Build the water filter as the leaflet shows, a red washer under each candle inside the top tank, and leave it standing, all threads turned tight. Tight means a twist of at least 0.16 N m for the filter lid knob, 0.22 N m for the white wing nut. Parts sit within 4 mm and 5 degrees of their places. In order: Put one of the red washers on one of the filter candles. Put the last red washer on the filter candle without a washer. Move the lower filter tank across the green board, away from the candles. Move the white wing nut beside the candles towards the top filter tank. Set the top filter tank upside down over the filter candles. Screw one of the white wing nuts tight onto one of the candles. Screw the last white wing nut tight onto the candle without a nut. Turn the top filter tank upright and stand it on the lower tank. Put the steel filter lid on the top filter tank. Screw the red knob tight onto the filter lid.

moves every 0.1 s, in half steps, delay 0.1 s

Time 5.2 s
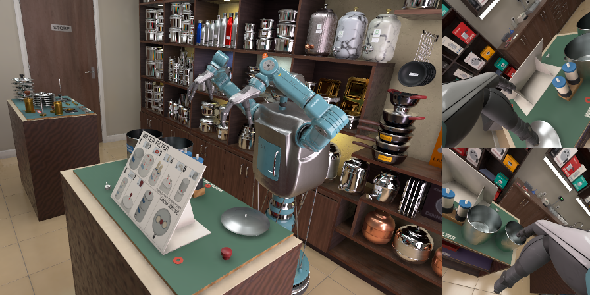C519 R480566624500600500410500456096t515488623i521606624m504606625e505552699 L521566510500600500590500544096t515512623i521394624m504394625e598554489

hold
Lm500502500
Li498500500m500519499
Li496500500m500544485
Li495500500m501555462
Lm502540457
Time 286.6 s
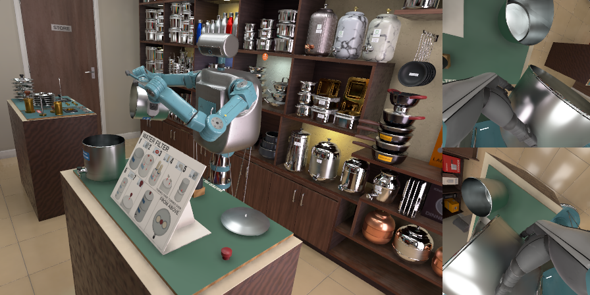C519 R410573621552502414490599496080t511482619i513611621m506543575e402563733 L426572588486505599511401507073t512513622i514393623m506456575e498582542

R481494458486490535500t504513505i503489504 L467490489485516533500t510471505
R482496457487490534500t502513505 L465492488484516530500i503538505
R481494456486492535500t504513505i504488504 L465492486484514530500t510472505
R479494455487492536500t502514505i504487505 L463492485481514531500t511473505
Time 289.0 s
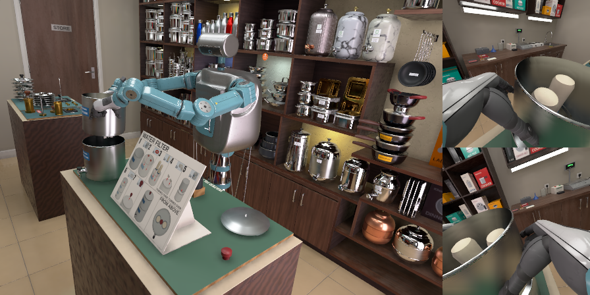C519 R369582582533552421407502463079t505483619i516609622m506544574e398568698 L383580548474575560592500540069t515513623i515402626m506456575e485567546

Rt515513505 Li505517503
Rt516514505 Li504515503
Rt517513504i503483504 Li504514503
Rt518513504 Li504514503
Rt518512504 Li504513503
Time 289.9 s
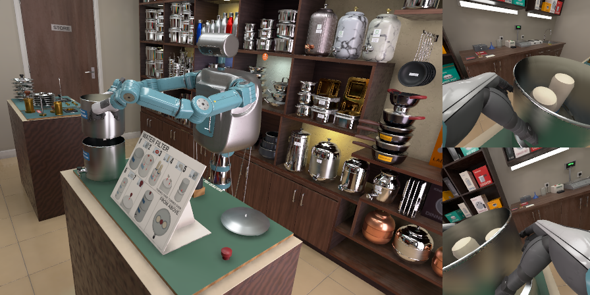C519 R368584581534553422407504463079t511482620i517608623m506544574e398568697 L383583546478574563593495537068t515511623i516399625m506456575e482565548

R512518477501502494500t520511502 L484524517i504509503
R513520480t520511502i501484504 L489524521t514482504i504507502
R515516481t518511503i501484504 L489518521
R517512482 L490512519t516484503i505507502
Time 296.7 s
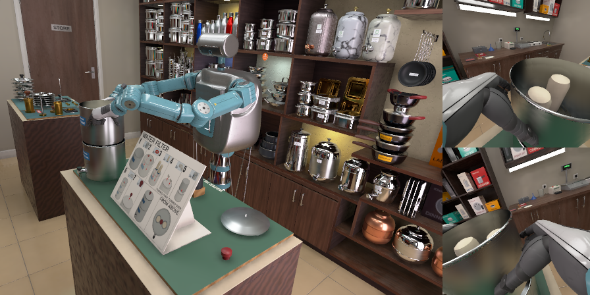C519 R369590580530552420406501466077t512483621i515608623m506544574e398572697 L383588546476575561593500537073t515512623i516391623m506456575e484569548

hold
Rt509510502 Li504502500
R517490484t509509502 L494494520i504502501
R518492487t509508501 L495496522
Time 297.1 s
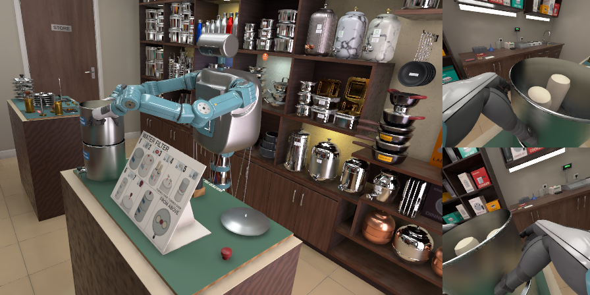C519 R369590581530552420406501465077t512484621i515608623m506544574e398572697 L383588546476575561593500537073t515512623i516391622m506456575e484569548

R520496488t508508502 L497500523i504503501
R518500487t506509502 L495504522i504503501
R517502484t507509502 L494506520i504503501e494512511
R517502484t504510503i505485504 L493506517t512487503e494512511
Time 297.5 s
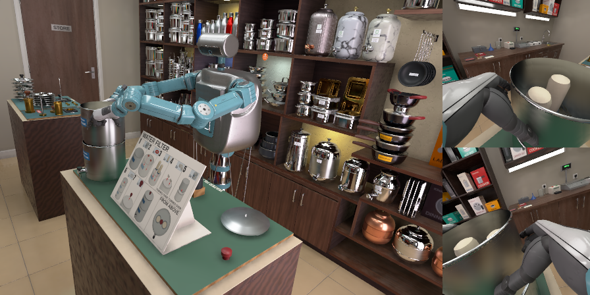C519 R369592581530552420406501466078t512482620i515607623m506544574e399573698 L383589547476575561593500537074t515513623i515392623m506456575e484570547

R517502484t507510503 L492506519
R519502485i505486504 L492506519
R519500485t506511504i506487504 L493506517i504502500
R519502485t508511504 L495506518t511486504i504501500
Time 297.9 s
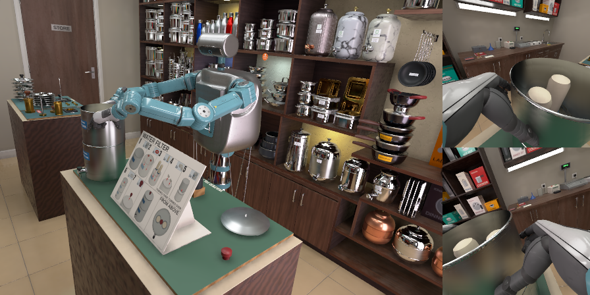C519 R369594581529552419406501466079t512481619i515606623m506544574e399574698 L383592547476575561593500537074t515514622i515393623m506456575e484572548

R519500485t506511504i506488504 L495506518t511485504i504501500
R519498485t507511504i506488503 Lt510486504i504501500
Rt506511504i505489503
Rt502512504 L492504519t508486503i503501500
Li503501500
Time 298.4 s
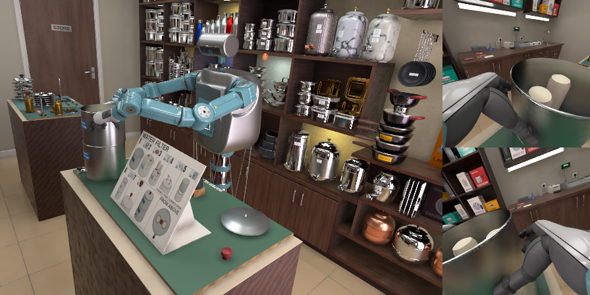C519 R369595581529551419406501466079t513481619i516606623m506544574e399575698 L383593547475575562593501536074t517514623i516393623m506456575e484573548

R517498484t505512504 L493504517i503501500
R515500490499492502500i504490503 L496500512i503501500
R511502497t507512505i504490503 L498498508499500502500t507487503
R508504502500494500500t505511504i504490503 L499494502499498502500t507489503
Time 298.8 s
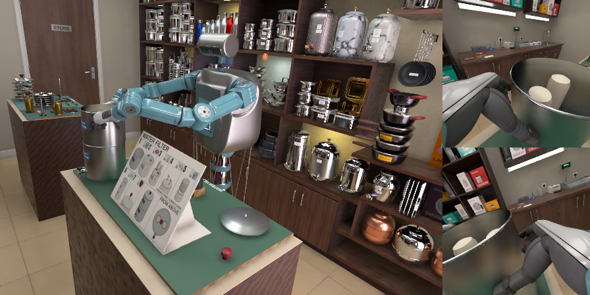C519 R369595581530551420406500465078t514482619i516607623m506544574e399575698 L383593547476575562593500536074t517513623i516392623m506456575e485573548

R506504506502494501500i503490503 L501494498t506489503i502501500
R503502511t501509503 L502494492i501501500
R500502518t497508502i501492502 L505494487t504491502i500500499
R497502528t502505501i501495501 L509494478
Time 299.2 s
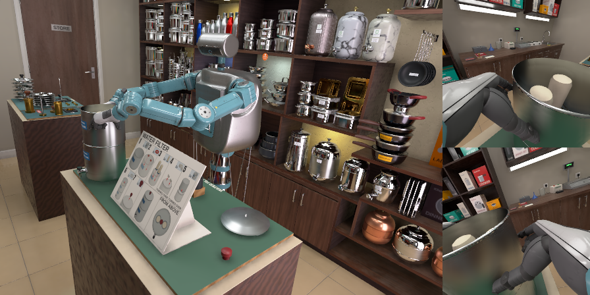C519 R368596583531552421407500463071t518487621i519604625m506544574e399574700 L384592545475575561593501537070t518510624i518394624m506456575e485573548

R494502533t497500501i501499500 L511496472t502494501i499497499
R495500522t498496501i498504498 Lt499500500i498497499
Rt496496500i496509497 Lt495507499i498498499
Rt501497500i496509497 L501500498t495508498
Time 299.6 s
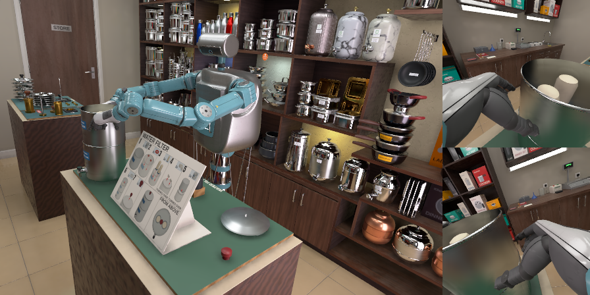C519 R367596589532552421407500462064t515491623i519596627m506544574e399573705 L386592541474575561593501537063t521503625i517395624m506456575e486572547

Rt501498500 Lt496506498
Ri499505498
hold
hold
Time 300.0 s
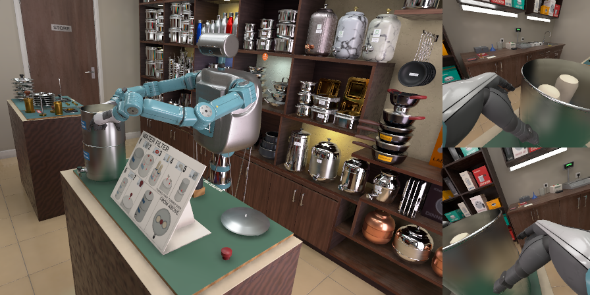C519 R367596589532552421407500462071t515488623i515602625m506544574e398573705 L386592541474575561593501537071t515512623i515394624m506456575e486572547

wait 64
R499496493 L498504508
R500492484 L494508515
R500488479 L492510519
R500490479 L494510520
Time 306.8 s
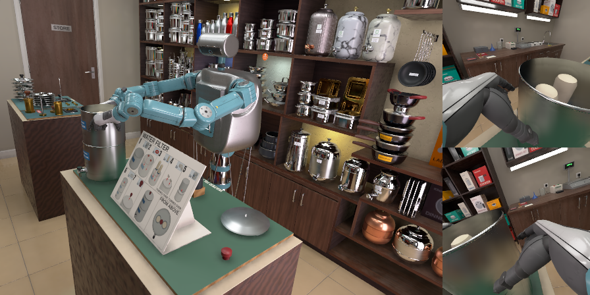C519 R367595587532552421407500462070t515488623i515602625m506544574e398573703 L385593543474575561593501537071t515512623i515394624m506456575e486572547

R501494480 L495506518
R505498482 L494502515
R506500485 L492500514
R507500488 L494500515
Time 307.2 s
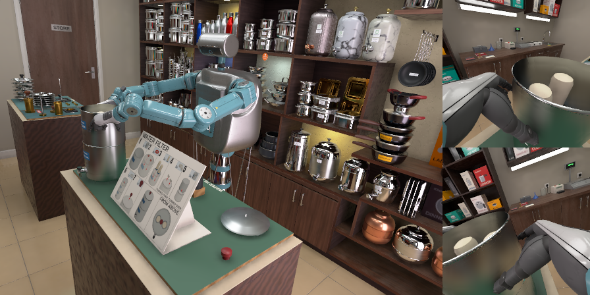C519 R368594583532552421407500462071t515487623i515602625m506544574e398572699 L384594546474575561593501537072t515512623i515394623m506456575e486574548

R507500488t501502501i500504499 L495500513
R507500488t502503501i500504499 L495500513i502502501
R506498489t504504502i501503499 L495498513t503499501
R504496493t505506503 L496496512i503504502
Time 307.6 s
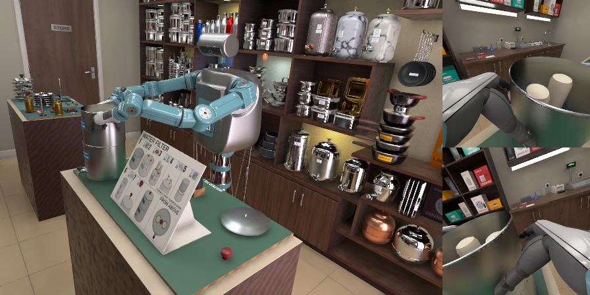C519 R368594582533552421407500462077t512484621i515607623m506544574e398572698 L383594547474575561593501538074t512513622i513392622m506456575e486574548

R502494492498498499500t506507503 L499494511500500500500t505498501i504505502
R499492493t507508503 L500492509501498503500t505497501
R499494493498494499500t508509503i502499500 L502494510501496503500t506497501i505506503
R498494492500492500500t509509504 L503494511502494501500t506496501i505507503
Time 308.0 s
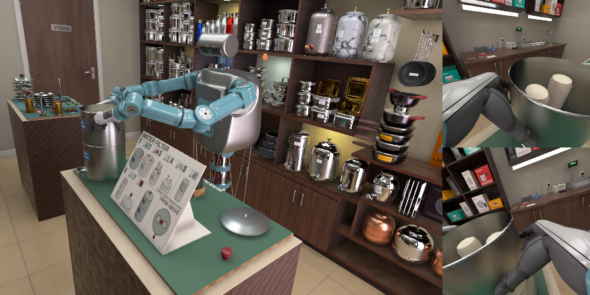C519 R368593581534552422408501461077t511484621i515607623m506544574e398572698 L383593547473575560592501540075t513514622i513391622m506456575e486575547

R496494491500492500500t509510504i502498501 L505494512500492500500i505508503
R498494490498490499500t509510504 L504494514501492503500t506496501i505509503
R501496489497492501500t510511504 L504496514501494503500t506496501
R501498489497494501500t510511504i502498501 L502498513502496501500i504510504
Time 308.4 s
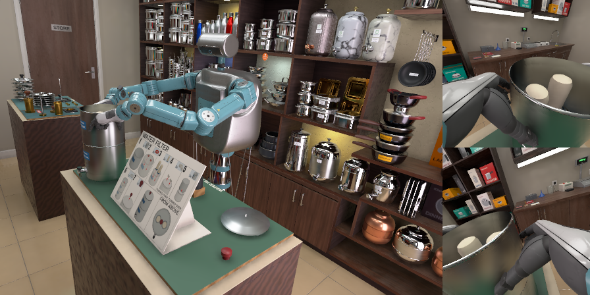C519 R367593581539552424411501454076t513485622i515607623m506544574e398570696 L384593548469575558589501546074t514513622i515391622m506456575e489577546

R502502492498496499500t510512504i502497501 L501502512t506496501i504511504
R504504493t510513504 L498504512t507496501i504513504
L496504512i504514504
R505502491t508514504i501496501 L496504512i503516505
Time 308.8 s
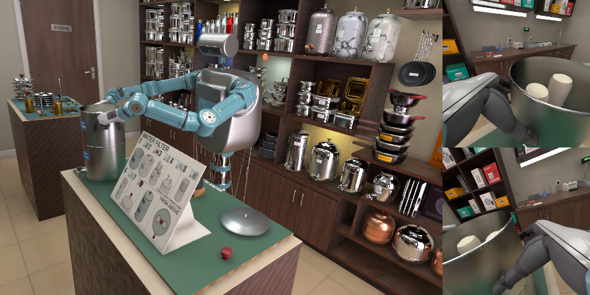C519 R366594581541552425412500452075t516485622i516607623m506544574e399571695 L385594548468575558588501548074t515512622i516390622m506456575e491578545

Li503518505
Rt508515504 Li502519505
Li502519505
Rt507516504i500496501 Lt505496500
Rt507517505
Ri500495501 Lt506496501
Rt507518505 L497502514500502500500t505496501
